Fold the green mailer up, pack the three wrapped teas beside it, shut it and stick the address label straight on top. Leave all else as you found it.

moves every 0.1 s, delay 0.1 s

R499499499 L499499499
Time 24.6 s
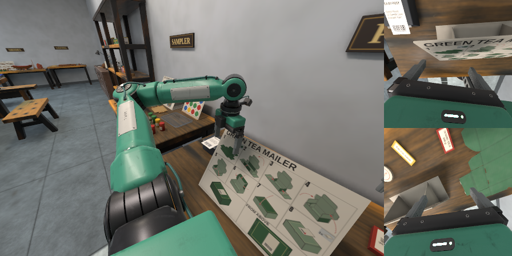C530 R614569289500600500540500408110e617527196 L531579360500600500540500408110e441537377 E566530

R499497499 L499497499
R499492498e500494502 L499492499e501491500
R500485498e500486501 L499484498e501483500
R500478498e500480501 L499478498e501477500
R499473498e499478502 L499473498e501473499
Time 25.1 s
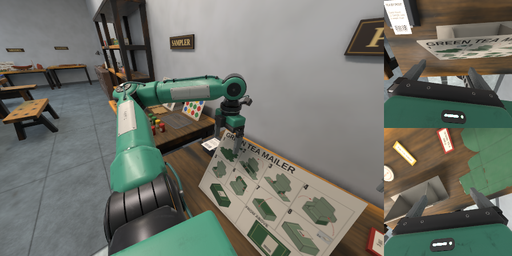C530 R614569289500600500540500408110e617527195 L531578360499600500540500408110e441538376 E566530

R499473499e499478502 L499473499e501473499
R499475499e499478502 L499474499e501474499
R499479499e500480502 L499478499e501477500
R499478499e500479502 L500478499e501477500
R499477499e500479502 L500478498e501477500
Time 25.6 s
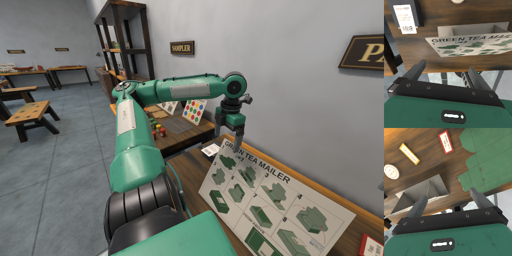C530 R614568289500600500540500408110e617527196 L531577360499600499540500408110e441537376 E566530

R500477498e500479501 L499477498e501477500
R500478498e500480501 L499478498e501477500
R500479498e500480501 L499478499e501477500
R499479499e500480502 L499478499e501477500
R499479499e500480502 L499479499e501478500
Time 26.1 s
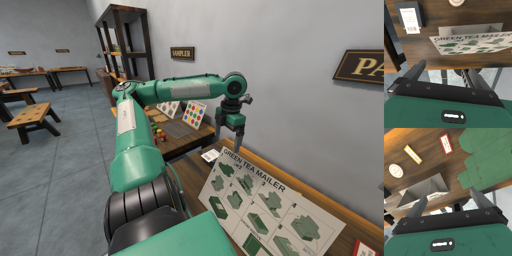C530 R614567289500600500540500408110e617527196 L531577360499600500540500408110e441537376 E566530

R499482498e501482501 L499482498e501481501
R499488498e501487501 L499488498e501486501
hold
hold
hold
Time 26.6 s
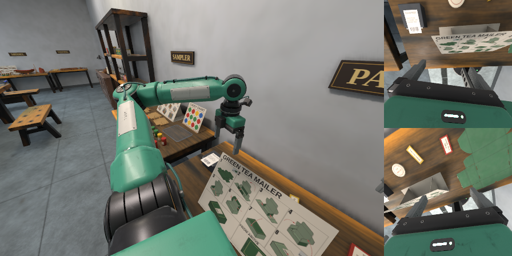C529 R614569289500600500540500408110e617526196 L531579360499600500540500408110e441537377 E566530

hold
hold
B499502500
B494510502
B486523504
B478535507
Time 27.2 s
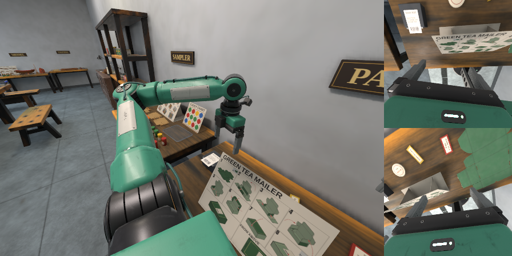C529 R614569289500600500540500408110e616526196 L531578360499600500540500408110e439537377 E566530

B472544509
B469549510
B469550509
B471546508
B476537507
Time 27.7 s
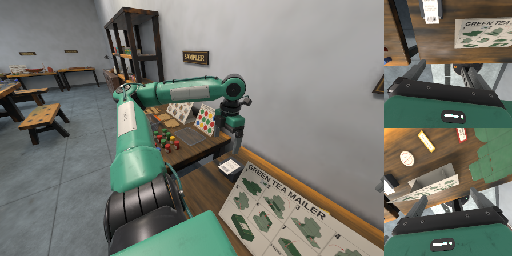C530 R614569289501600500540500408110e618526195 L531579360500600499540500408110e441538376 E566530

B484525505
B493512503
hold
hold
L500499499
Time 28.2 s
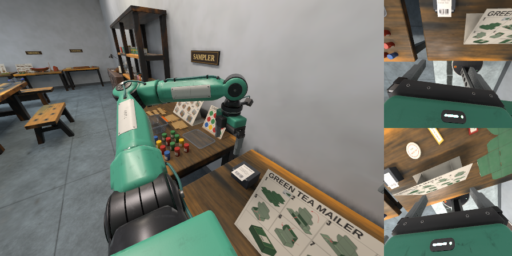C530 R615569288500600500540500408110e619527194 L532579359500600499540500408110e442535376 E566530

hold
hold
hold
hold
hold
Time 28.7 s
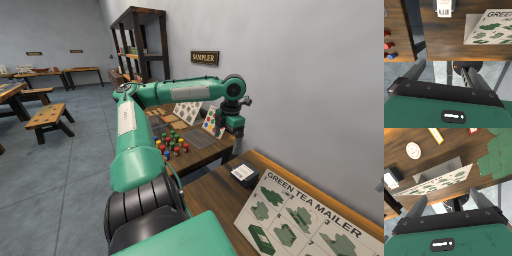C530 R614569289501600500540500408110e618526195 L531579360500600499540500408110e441537376 E566530

hold
hold
hold
L499499499499499499500
L501500500498497499500
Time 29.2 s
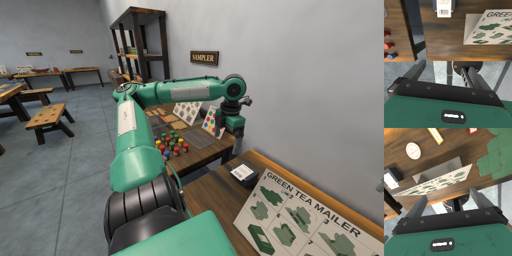C530 R614569289500600500540500408110e617526195 L531579360499600500540500408110e441537376 E566530

L502502502496494498500e499506501
L503503503495491497500
L505504504493489496500e498514502
L507505505491487495500e498516502
L510506505489485495500e498520503
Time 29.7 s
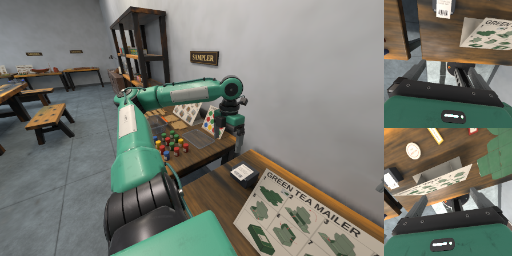C529 R614569289500600500540500408110e617526196 L533580361504600492551491414110e440543377 E566530

L512508505488484495500e503527505
L516510504486483495500e504529505
L519510504484482496500e507531505
Re500503502 L523511502482481497500e512535506
L527511500481481497500e517537506
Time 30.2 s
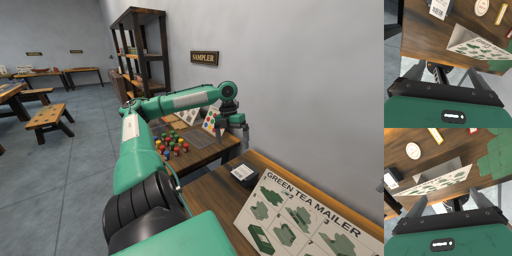C530 R614569289500600500540500408110e617526195 L541585364518594472571468438110e441556379 E566530

L533510498481482498500e524537507
L537511495480483500500e531536507
L543508491480484502500e537532507
L546507487480485504500e540528506
L549505484481487505500e544523505
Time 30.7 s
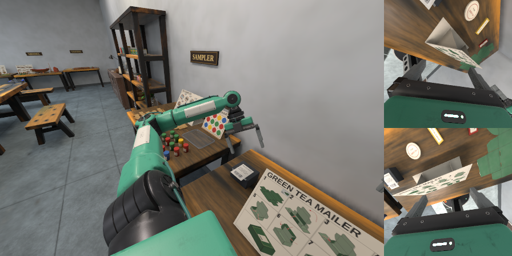C530 R614569289500600500540500408110e618527195 L559591363531580448585453478110e453573383 E566530

L551502480482488506500e547520503
L552500476483489508500e551514502
L550498473485490512500e554507501
L545497471487491517500e556501499
L538496470491492522500e556494497
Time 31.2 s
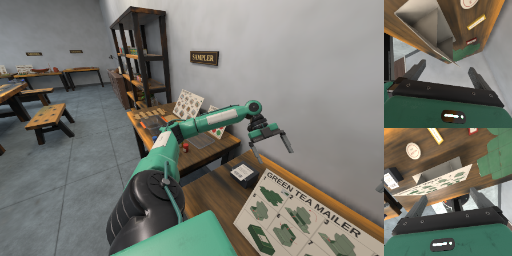C530 R614569289500600500540500408110e617527195 L585593353532566432593465511110e478582384 E566530

L531496469494493526500e558490494
L525494469498494528500e556485492
L521492471501494529500e555483489
L518490474504493527500e550479488
L516489477506493525500e544475487
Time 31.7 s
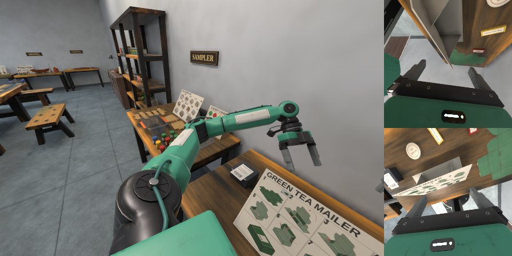C530 R614569289500600500540500408110e617527195 L601591338509570429596512524110e505576381 E566530

L513487480508493522500e540476486
L511487482509493519500e534477486
Re500502503 L509488485509493516500e530478486
L507488488508494514500e525480488
L505489490508495511500e521482488
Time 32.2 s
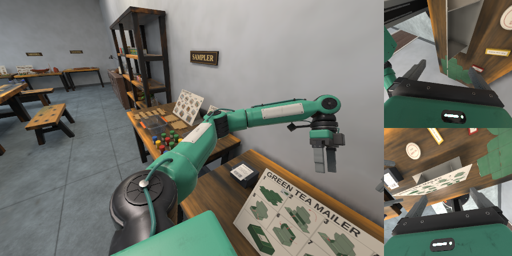C529 R613569289500600500540500408110e617526196 L608585329489578439581542540110e524563375 E566530

L503491492507496508500
L502494494505497505500
L501497497502498503500
L500498498
hold
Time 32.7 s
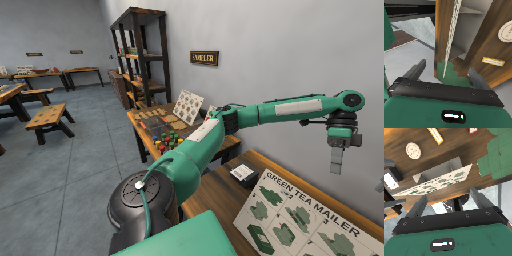C529 R613569289500600500540500408110e617527196 L610582326482582446572549550110e530557371 E566530

hold
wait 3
L498498497
hold
hold
hold
